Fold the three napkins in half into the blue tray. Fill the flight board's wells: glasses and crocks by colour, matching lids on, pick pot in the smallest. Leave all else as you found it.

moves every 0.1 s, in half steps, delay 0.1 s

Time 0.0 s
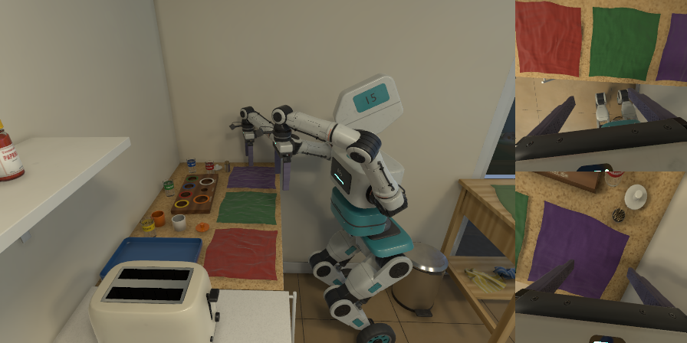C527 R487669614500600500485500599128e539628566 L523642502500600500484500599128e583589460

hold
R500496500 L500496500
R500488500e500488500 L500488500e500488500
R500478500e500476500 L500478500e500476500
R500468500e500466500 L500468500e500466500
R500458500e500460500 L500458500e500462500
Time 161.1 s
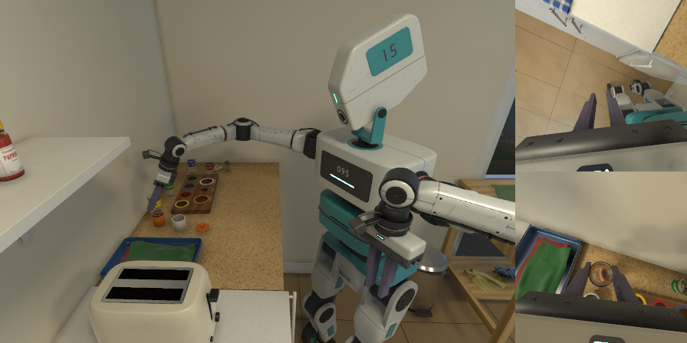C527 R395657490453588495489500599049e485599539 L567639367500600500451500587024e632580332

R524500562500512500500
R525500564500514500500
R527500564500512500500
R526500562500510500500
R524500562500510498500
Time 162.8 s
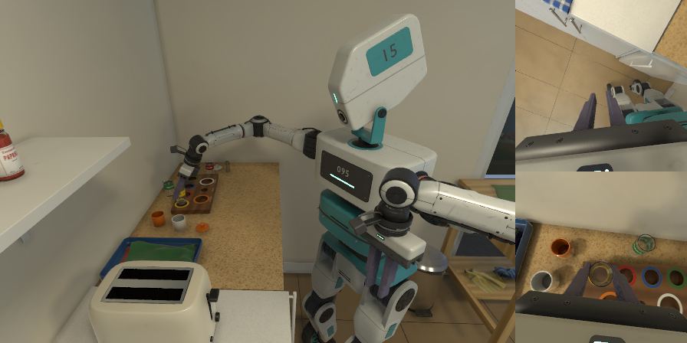C527 R409667525453588504508500600049e503604564 L567639367500600500451500587024e632580332

R502510500
R500512500
R500512500
R500510500
R500510500
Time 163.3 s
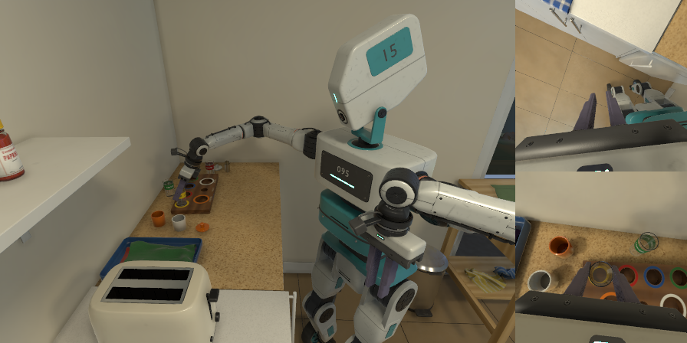C527 R409670524453588504508500600049e502605564 L567639367500600500451500587024e632580332

R500510500
R500512500
R502512500
R502510500
R500510500
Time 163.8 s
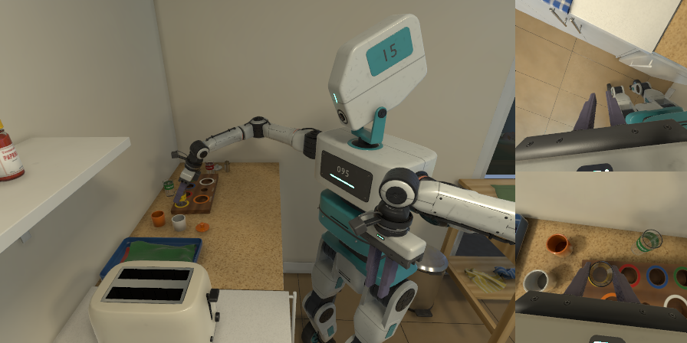C527 R409673524453588504508500600049e502605564 L567639367500600500451500587024e632580332

R500512500
R500500500
hold
hold
hold
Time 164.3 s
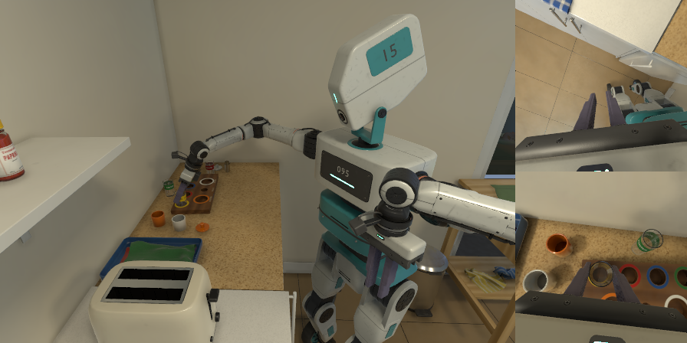C527 R409673524453588504508500600049e502605564 L567639367500600500451500587024e632580332

hold
hold
R500500500500500500513
hold
hold
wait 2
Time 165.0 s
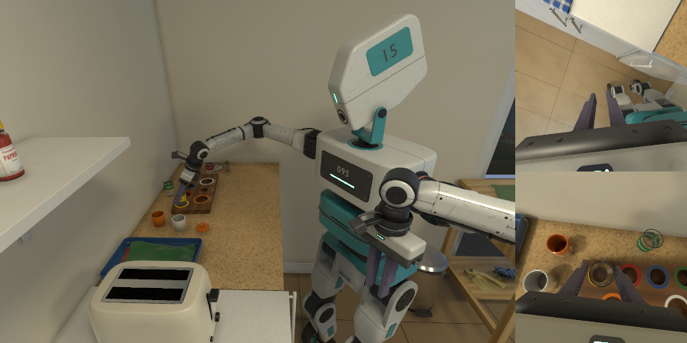C527 R409673524453588504508500600062e502605564 L567639367500600500451500587024e632580332

hold
R510484500
R520466498
R524450499
R525442501
R516444511500502500500
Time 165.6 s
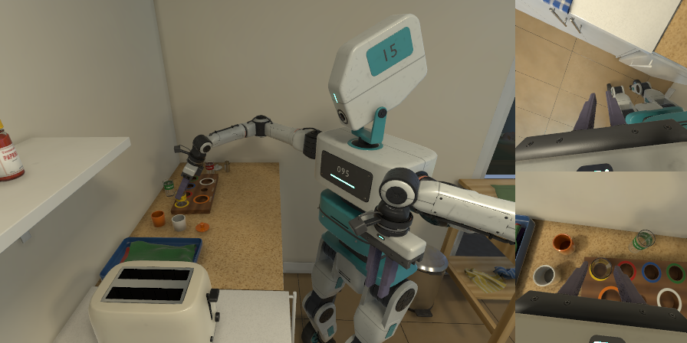C527 R413665524453588504508500600062e505605566 L567639367500600500451500587024e632580332

R505454524500504500500
R486470543500508500500
R473486558500510502500
R466494564501510504500
R462498565501512504500
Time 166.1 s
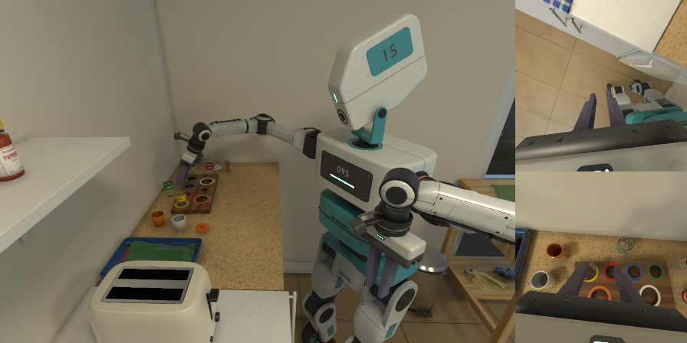C527 R411656535452587507515500599062e507604568 L567639367500600500451500587024e632580332

R457502559501512504500
R453506554503512506500
R448512549503512506500
R447520543501510504500
R455536531501506504500
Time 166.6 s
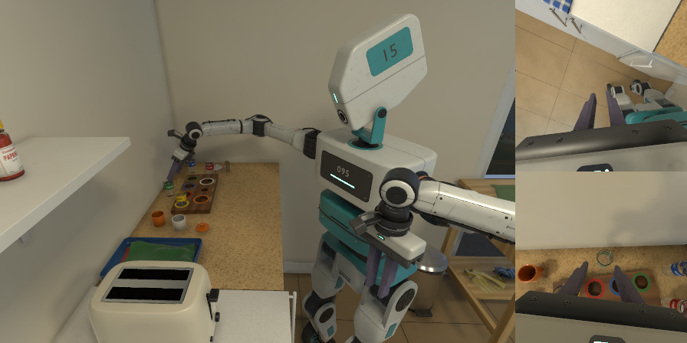C527 R398658550450586513526500597062e504604565 L567639367500600500451500587024e632580332

R463550517e477502476 Le498500500
R465560511
R467558508
R475548507
R482532503
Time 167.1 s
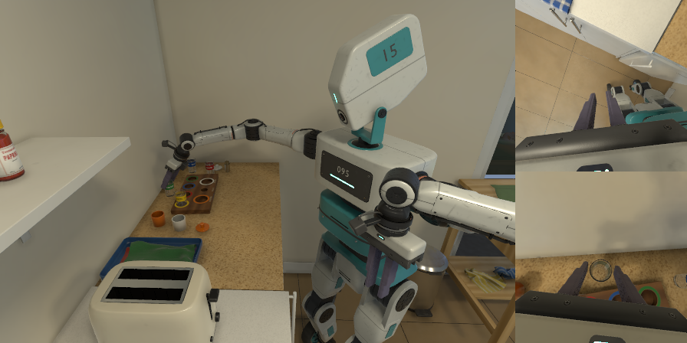C527 R388672555449585514527500596062e497606558 L567639367500600500451500587024e632580332

R490514502
R498504500
hold
hold
R500500500500500500496
hold
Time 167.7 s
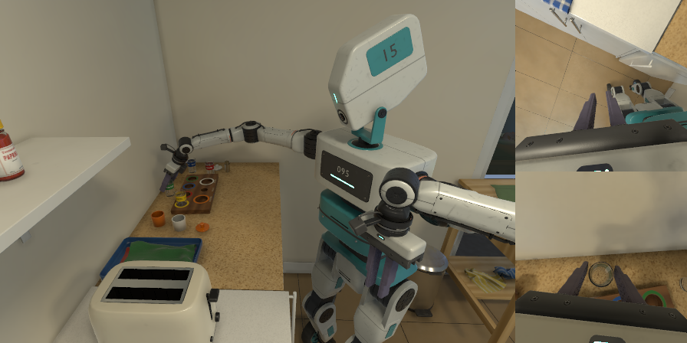C527 R386675555449585514527500596062e494608555 L567639367500600500451500587024e632580332

hold
R500500500500500500496
hold
R500500500500500500496
hold
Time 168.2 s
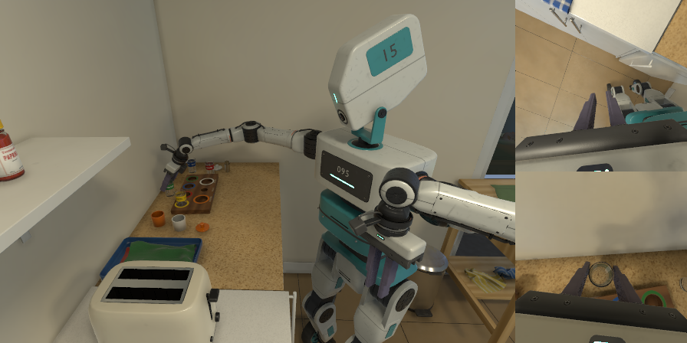C527 R386675555449585514527500596054e494608555 L567639367500600500451500587024e632580332

R500500500500500500496
hold
R500500500500500500496
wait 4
R500484500
R500466502
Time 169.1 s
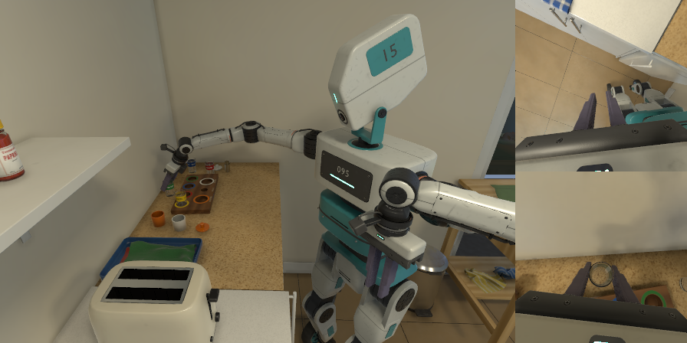C527 R386675555449585514527500596048e494608555 L567639367500600500451500587024e632580332

R505452507
R511450514
R522464528500502500500
R531482543500504500500
R534494550500504500500
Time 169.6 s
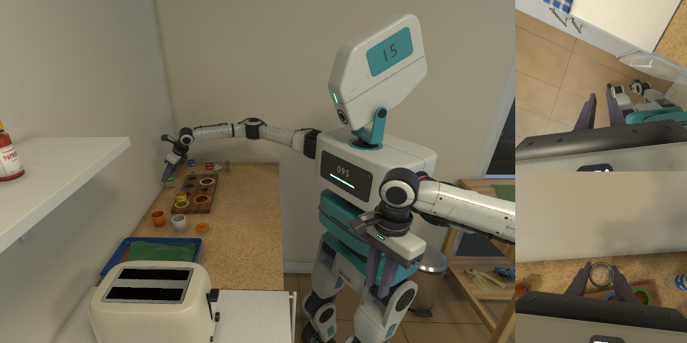C527 R389664559449585515528500596048e498605559 L567639367500600500451500587024e632580332

R537498552500504500500
R536500550500504500500
R536502550500504498500
R536500550500504498500
R536500550
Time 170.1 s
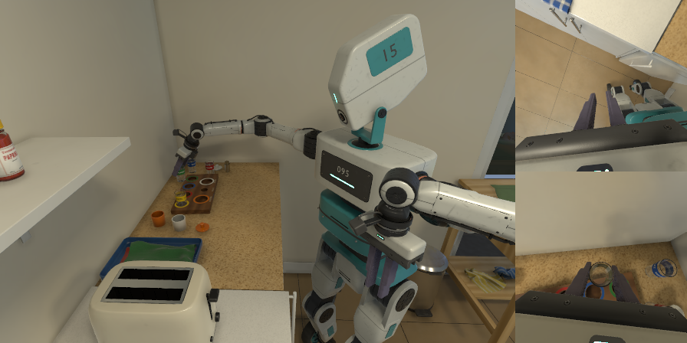C527 R399664573450585517531500595048e507605569 L567639367500600500451500587024e632580332

R536504550500502500500
R533506546
R522512530500502500500
R511518516
R505514505
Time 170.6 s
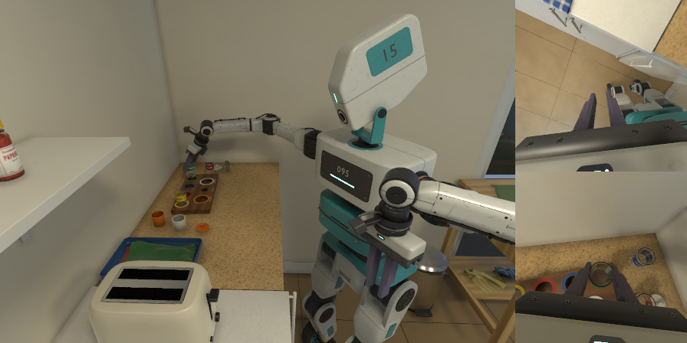C527 R408665585450585517533500594048e516606575 L567639367500600500451500587024e632580332

R502504502
hold
hold
hold
R498504500
R498508500
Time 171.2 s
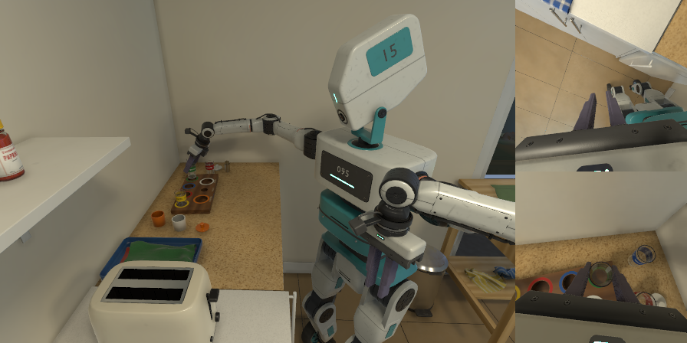C527 R408667586451585518534500594048e517606575 L567639367500600500451500587024e632580332

R498512498
R498510500
R500510500
R502512500
R500512500
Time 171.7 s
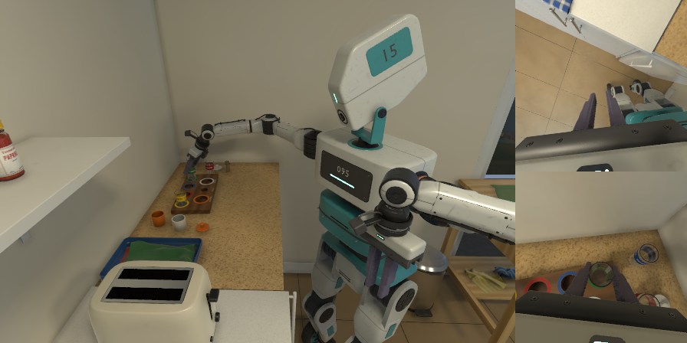C527 R408670586451585518534500594048e516606575 L567639367500600500451500587024e632580332

R500510500
R500510500
R500510500
R500508500
hold
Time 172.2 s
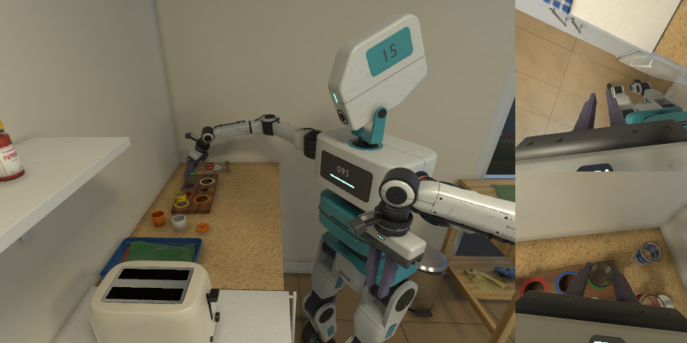C527 R408673586450585518534500594048e516606574 L567639367500600500451500587024e632580332

R502504500
hold
hold
R500500500500500500500
hold
hold
hold
R500500500500500500514
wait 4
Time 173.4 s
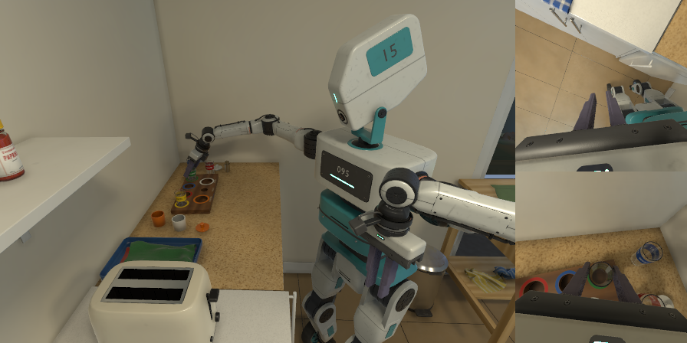C527 R408673586450585518534500594061e516606574 L567639367500600500451500587024e632580332

hold
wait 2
R507488497
R519474494
R525458491
R527448491
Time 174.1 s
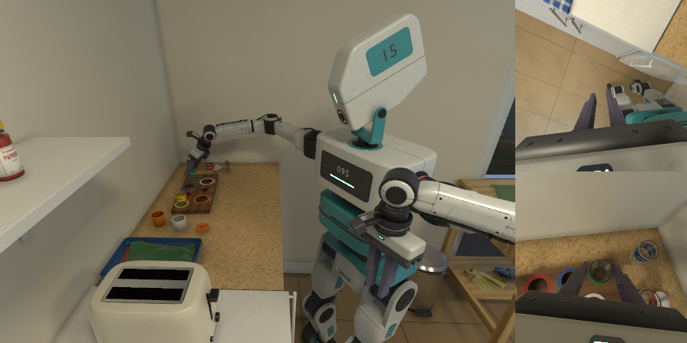C527 R411669585450585518534499594062e518606576 L567639367500600500451500587024e632580332

R526446497500502500500
R525452512500504502504
R515466536501512506500
R505480558502518510500
R495492568504520511500
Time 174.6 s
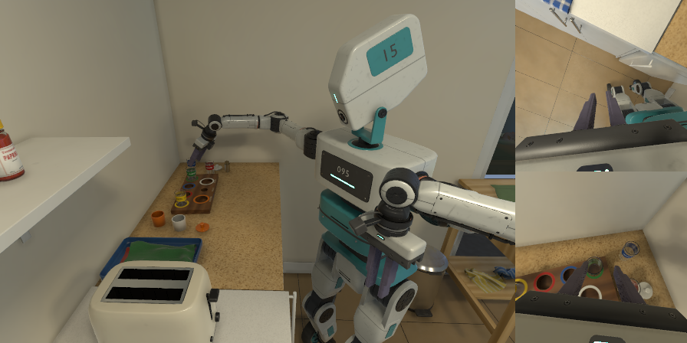C527 R416657589449583522540500592062e525605579 L567639367500600500451500587024e632580332

R491498569506518511500
R486504566506516509500
R482512565505516507500
R475518560505514507500
R472526554503510506500
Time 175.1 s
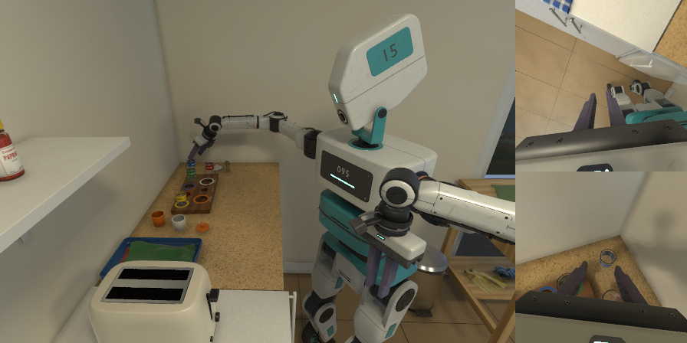C527 R413658608446577534554500584066e525605579 L567639367500600500451500587024e632580332

R473538540
R472550526
R469554520
R467550521
R473538518
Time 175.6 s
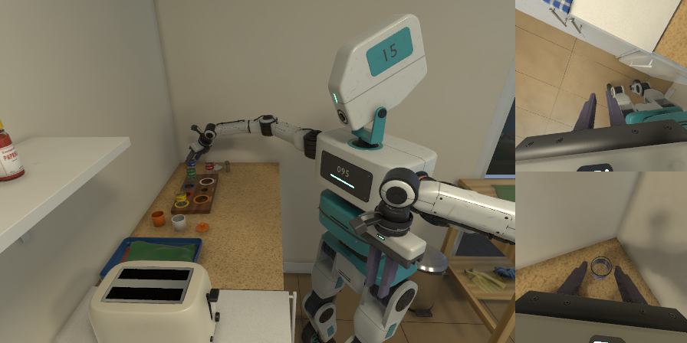C527 R405670617446576536557500582066e514607573 L567639367500600500451500587024e632580332

R482524512500502502500
R491510508
hold
R500500500
hold
hold
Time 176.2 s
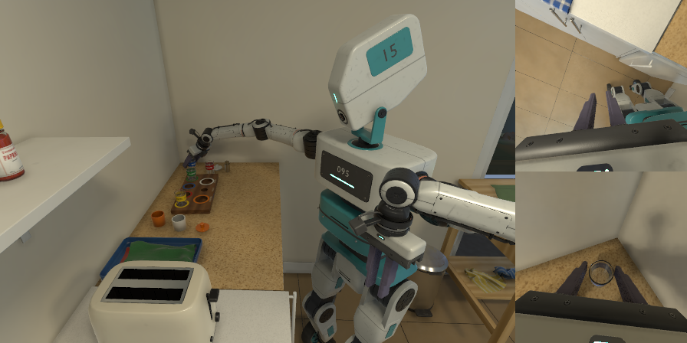C527 R401675619446576537557501582066e507609568 L567639367500600500451500587024e632580332

hold
hold
R500502500
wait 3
R498498500500500500496
R496496501
R498496500
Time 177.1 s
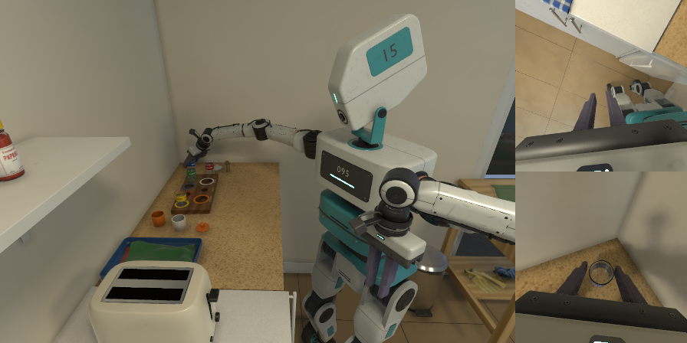C527 R401675619446576537557501582066e506609567 L567639367500600500451500587024e632580332

hold
R500500502500500500496
hold
hold
hold
R500500498500500500496
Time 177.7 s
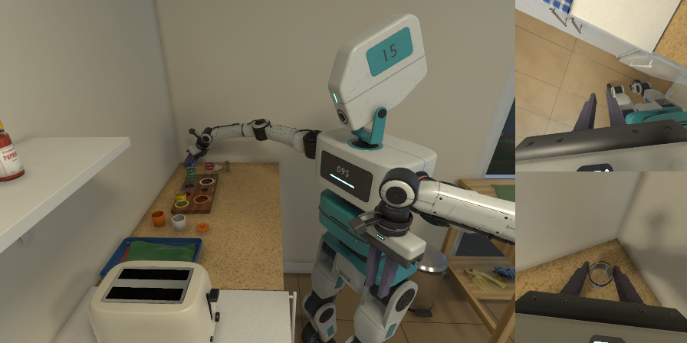C527 R401674620446576537557501582058e506609567 L567639367500600500451500587024e632580332

hold
R500500500500500500496
hold
R500500500500500500496
hold
hold
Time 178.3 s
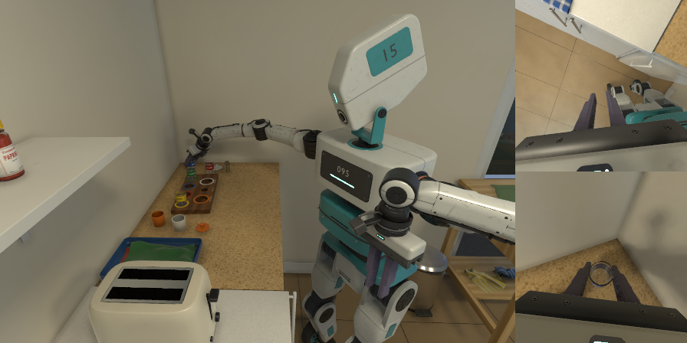C527 R401674620446576537557501582049e506609567 L567639367500600500451500587024e632580332

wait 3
R500482500
R500464500
R500446502
R500436500
R500434498
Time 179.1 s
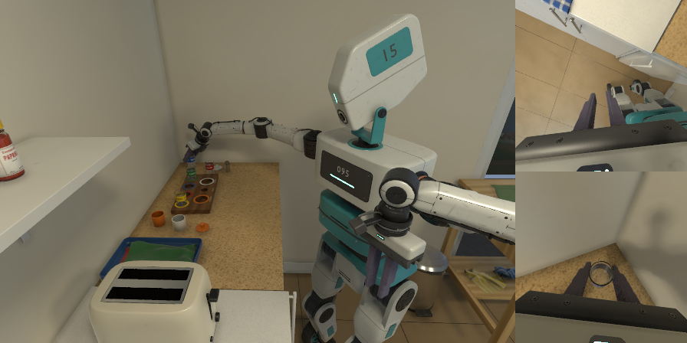C527 R401666620446576537557501582049e507608568 L567639367500600500451500587024e632580332

R501434494502498500500
R502438481502496500500
R504446467500494500500
R505466450500488500500
R507486440500484500500
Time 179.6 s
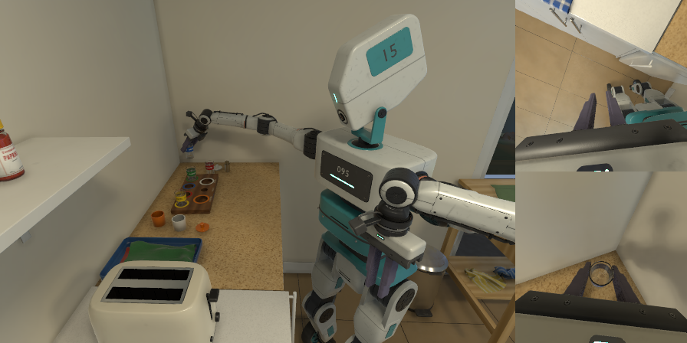C527 R402649614445576535554500584049e510605571 L567639367500600500451500587024e632580332

R507498433498484500500
R507500431498482500500
R507500429500480500500
R509500429500480500500e520508510 Le498500500
R509500431498480500500
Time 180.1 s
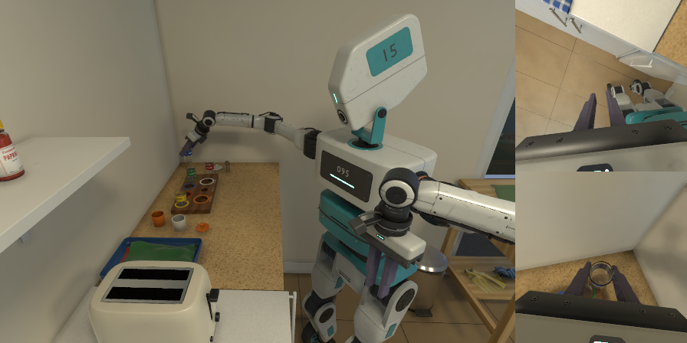C527 R404648595439575526539500592049e519605576 L567639367500600500451500587024e632580332

R507500431498480500500
R509502431500482498500
R507500429500482498500
R507504433500484500500
R508510437500488500500
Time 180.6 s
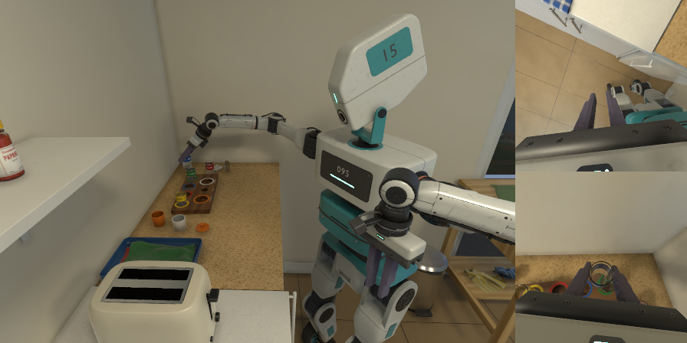C527 R406649576436576514522500598049e522606578 L567639367500600500451500587024e632580332

R509530449
R505548462498496500500
R502560477
R502562489
R501548496
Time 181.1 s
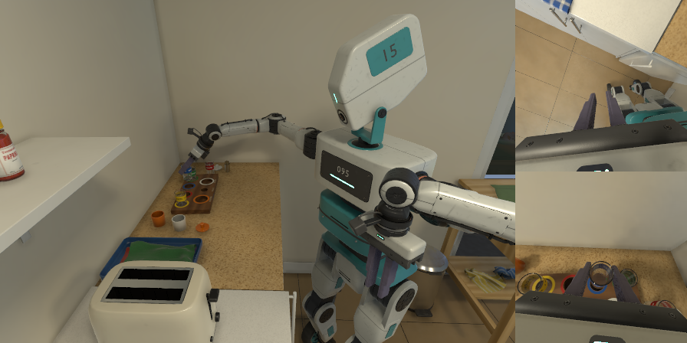C527 R407660565435575511517501598049e523606578 L567639367500600500451500587024e632580331

R502532500
R502516500
R500504500
hold
hold
hold
